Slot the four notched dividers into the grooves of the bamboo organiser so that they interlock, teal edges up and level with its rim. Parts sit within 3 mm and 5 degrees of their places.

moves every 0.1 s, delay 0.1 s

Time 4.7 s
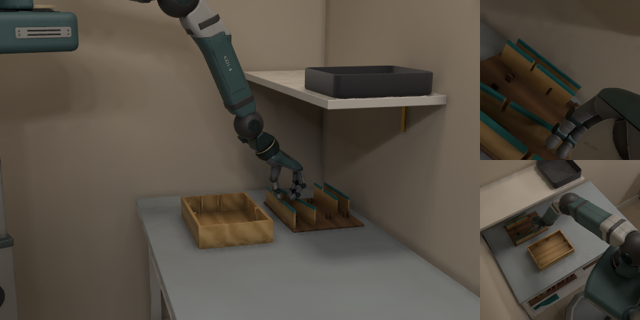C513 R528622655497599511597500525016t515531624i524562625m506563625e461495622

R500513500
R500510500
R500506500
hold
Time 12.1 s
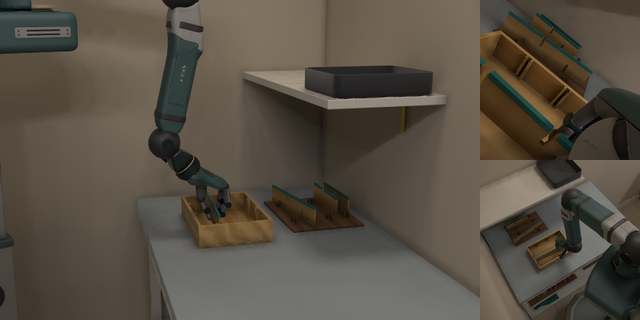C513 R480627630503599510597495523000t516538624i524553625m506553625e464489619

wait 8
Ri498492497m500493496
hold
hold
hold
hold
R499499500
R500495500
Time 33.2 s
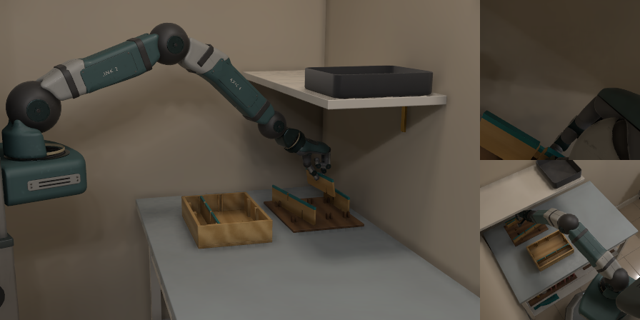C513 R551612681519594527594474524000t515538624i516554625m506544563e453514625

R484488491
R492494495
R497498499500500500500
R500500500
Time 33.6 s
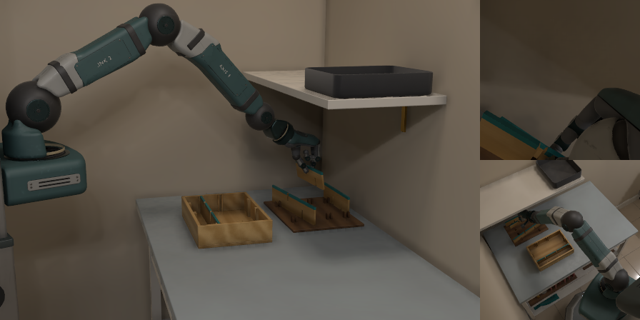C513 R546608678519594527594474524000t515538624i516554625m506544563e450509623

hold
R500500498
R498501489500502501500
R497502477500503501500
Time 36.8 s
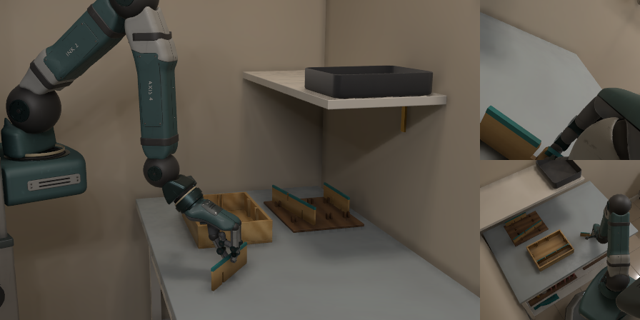C513 R491629565515599505592488462000t516538624i516554625m506545562e445494573

R501500503483480504500
R500500504483480503500
R500500504482480502500
R500500503482480501500
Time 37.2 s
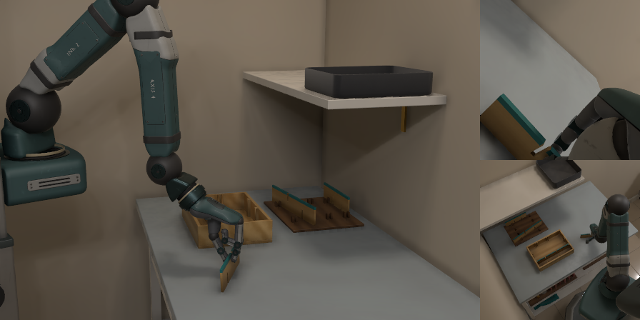C513 R491629565511598487598487488000t516539624i516554625m506545562e445493575

R499501503481481499500t499507498
R499502503481481498500
R498502503480482496500
R498501503481483495500
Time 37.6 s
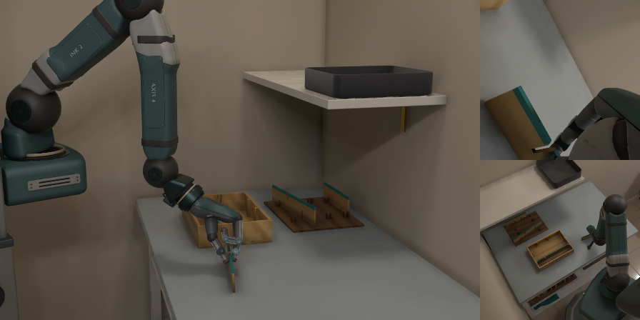C513 R491629565522590462596486523000t515539624i516554625m506545562e448496576

R498502503483486495500
R498502502486489495500
R498501501491493496500
R499501501495496498500
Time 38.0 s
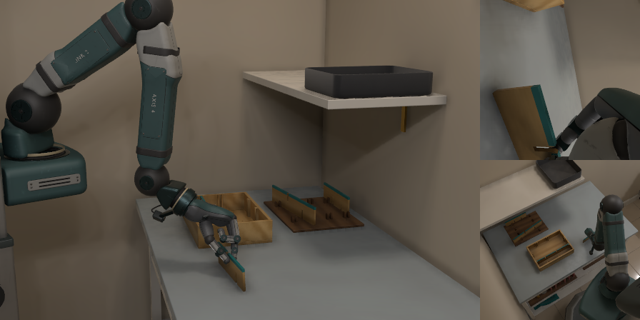C513 R491630566534579449590487541000t515539624i516554625m506545562e452501577

R500500500497498499500
hold
hold
R500500500
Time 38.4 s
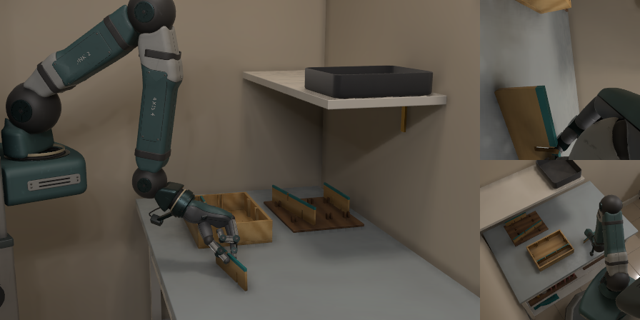C513 R491629566536577448590487543000t515539624i516554625m506545562e452502577

hold
R501500500500499502500
R501500500499499503500
R501500500499499503500
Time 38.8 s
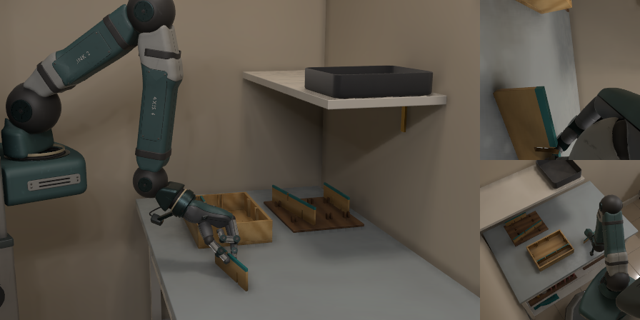C513 R491630566535578448589489543000t515539624i516554625m506545562e452501577

Rt501505498i501495498
Rt500502499i500498499
Rt500499500i500501500
Rt500497500i500503500
Rt500495500i499505500
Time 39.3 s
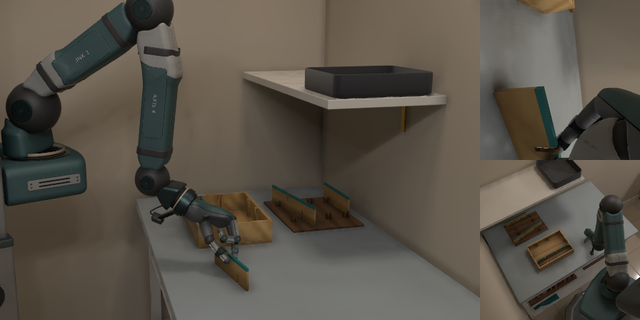C513 R491630566534578448589491544000t515537624i516556625m506545562e451500577

Rt500493500i499507500m500499505
Rt500495500i499505500m500499504
Rt500498500m500499508
R500499500m500500505
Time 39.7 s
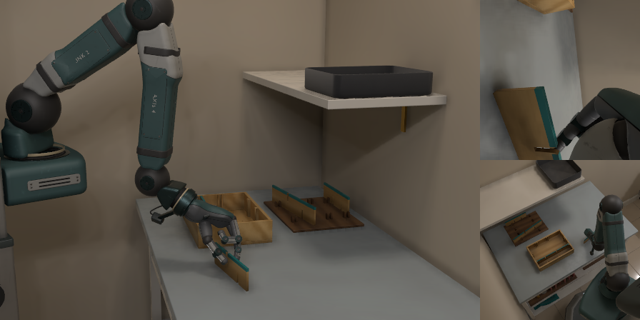C513 R491630566534578448589491544006t515531624i515562625m507544567e451500577

R500494500
R500486500m500500502
R500474500m500500502
R500466500m500500502
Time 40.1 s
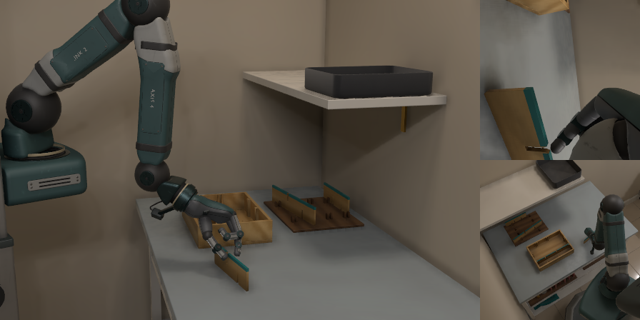C513 R492624566534578448589491544006t515532624i515562625m507544571e447495578

R499468500m500500502
R500475500m500500502
R501487500
R501495500
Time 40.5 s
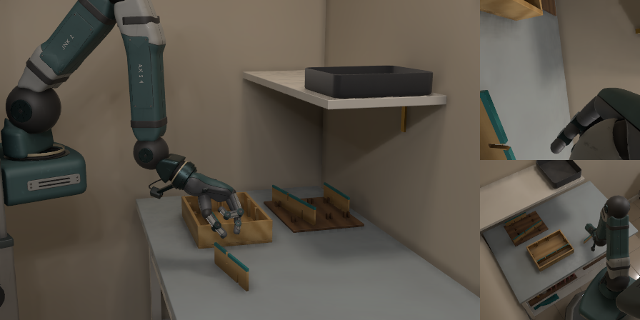C513 R491614566534578448589491544006t515532624i515562625m507544574e438486580

hold
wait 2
Rt500495502i500507502m499500505
Rt500482503i500518503m499502520
Rt501471502i503529502m497528544
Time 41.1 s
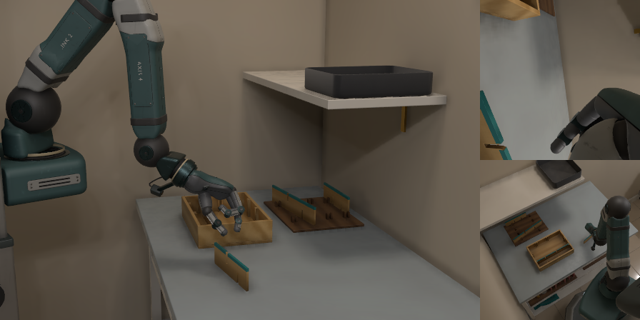C513 R491613566534578448589491544008t515531624i515563626m506543575e437485580

Rt501463498i506533498m499552545
Rt500472496i505525496m500558529
Ri506515496m503534509
Ri504507498m502518500
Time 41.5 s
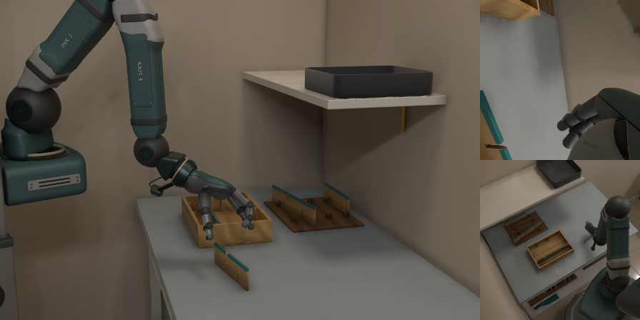C513 R491613566534578448589491544091t515492624i520601625m505595626e437485580

hold
hold
R497500500505503502500t500510501i500492501m500494499
R495499500510507504500t500516501i500484501m500489499
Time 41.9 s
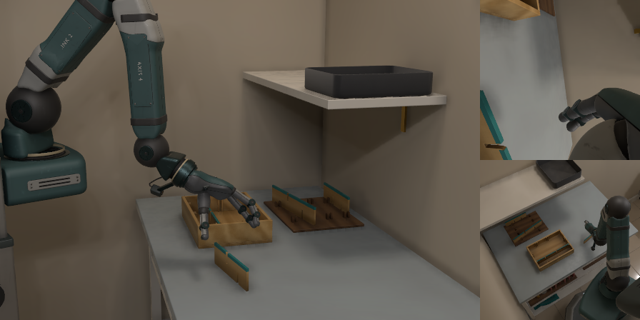C513 R491614566533579448590491544096t515488623i524606624m506605625e436485580

R492498500515512507500t500515501i500485501m500488500
R491498500518515509500t500512500i500488500m500487500
R489499500521519511500t500512500i500488500m500487500
R489499500521521512500t500513500i500488500m500488500
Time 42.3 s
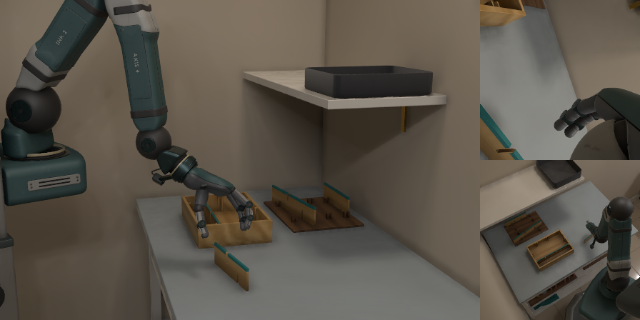C513 R487614567516591462597493525067t515506624i524588625m506590625e429480580

R489499500521523512500t500512500i500488500m500488500
R490500499520524512500t500510500i500488500m500488500
R490501498518525512500t500509500i500488500m500488500
R492501498517525512500t500509500i500488500m500488500
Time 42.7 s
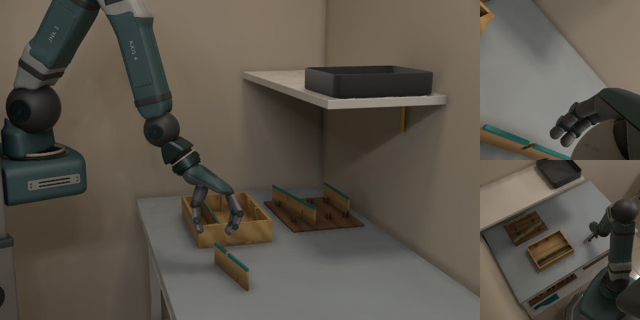C513 R482614568492599490599507491038t515520625i524572625m506575625e425478580

R492501498516526512500t500510500i500495500m500490500
R492501498515527513500t500504500i500495500m500495500
R493501497514527513500t500504500m500497500
R494502497512528513500t500502499
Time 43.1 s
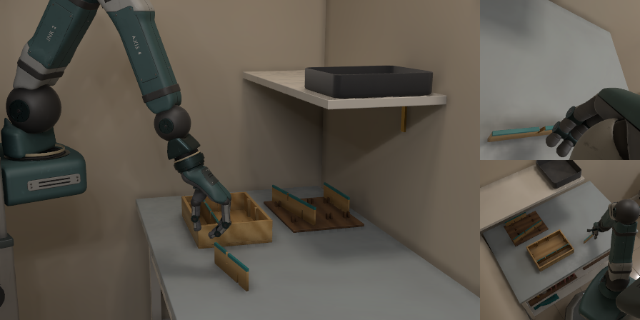C513 R478614568476595518587530460020t515529625i524564626m506564625e425478578

R495502497511528513500t501507498i500496499m500497499
R496502497510528514500t500501500i500500499m500499500
R497503497508528515500i500501500
R499503496507529515500
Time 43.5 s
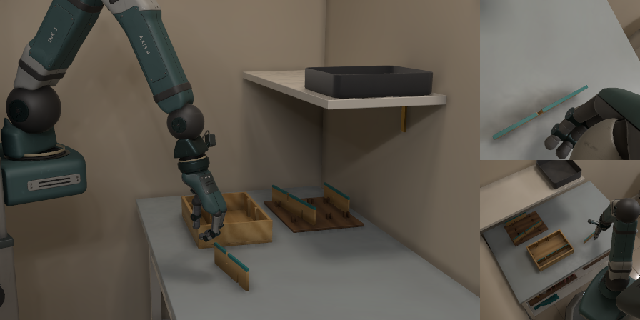C513 R476615568471585543557552436014t515533624i524561625m506562625e429480576

R500503497506529515500
R501502497504528516500
R502502498503528517500
R503502497501528517500
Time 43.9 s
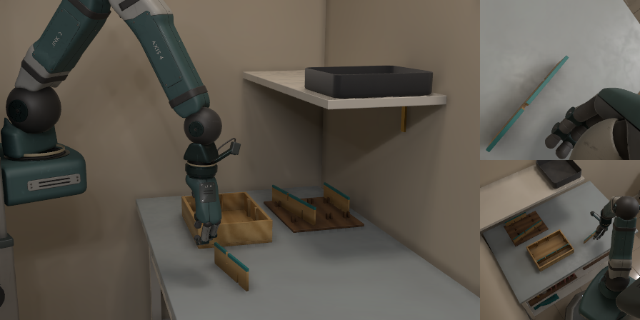C513 R476615567475575561515565426017t515531624i524563625m506562625e434485573

R505502498500527518500
R507501498498527519500
R510501498496526520500
R511501497495525520500
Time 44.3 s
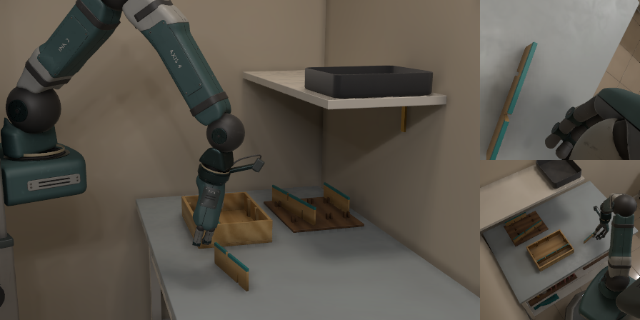C513 R478616567482570569468562428017t515531624i524563625m506562625e442492570

R513501497493524521500
R515501496491524521500
R518502496490522522500
R518503496489520522500
